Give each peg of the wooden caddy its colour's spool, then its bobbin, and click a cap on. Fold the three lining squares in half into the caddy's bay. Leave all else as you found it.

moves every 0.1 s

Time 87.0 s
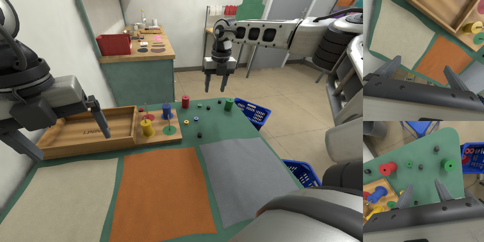C542 R537573381500600500600500506060e580515324 L446555294500600500588500547110e419469235 E472542

R544508511
R541511510
R533515508
R524518506
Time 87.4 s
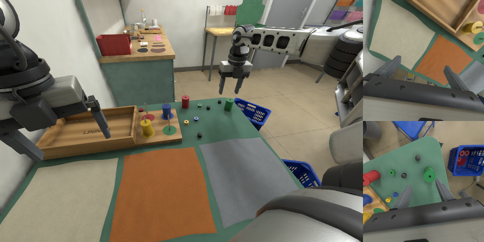C542 R553579385500600500600500506060e586519322 L446555294500600500588500547110e419469235 E472542

R516516504
R510511503
R505505501
hold
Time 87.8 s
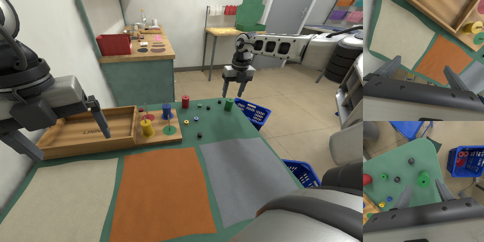C542 R557583386500600500600500506060e587521321 L446555294500600500588500547110e419469235 E472542

hold
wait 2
R499503500
R499506500
R500512500
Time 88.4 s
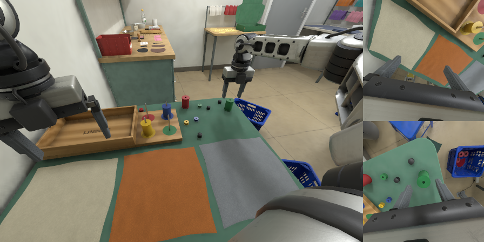C542 R557584386500600500600500506060e587521321 L446555294500600500588500547110e419469235 E472542

R500516500
R500520500
R500520501
R500518500
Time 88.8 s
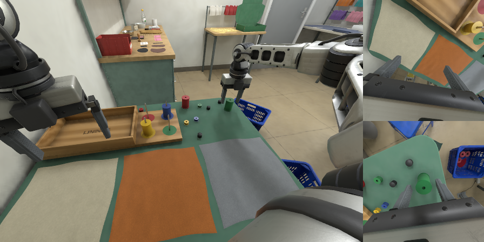C542 R557592386500600500600500506060e587524322 L446555294500600500588500547110e419469235 E472542

R500515500
R500511500
R500507500
R500503500
